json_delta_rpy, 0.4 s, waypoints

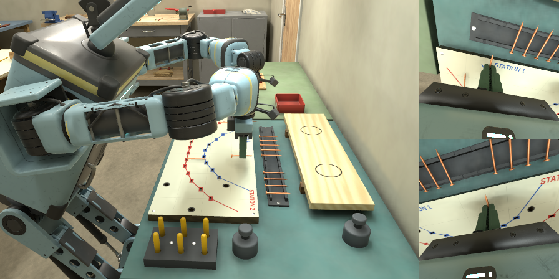R 505 -3 905, 0 0 -100, 1 -100 0, 3. L 528 253 904, 0 0 -100, 0 -100 0, 3. Base. Camera 492 -904 1406, -8 89 -45, 100 8 -2

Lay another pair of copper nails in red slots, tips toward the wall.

{"right": {"position": {"x": -89.4, "y": -4.4, "z": -0.8}, "rotation": {"roll": 0.0, "pitch": 0.4, "yaw": 0.0}, "grip": 0.00}, "left": {"position": {"x": -62.3, "y": 9.1, "z": -0.3}, "rotation": {"roll": -0.1, "pitch": 0.4, "yaw": 0.0}, "grip": 0.00}, "base": {"forward": 0.0, "left": -0.1, "turn_left": 0.0}}
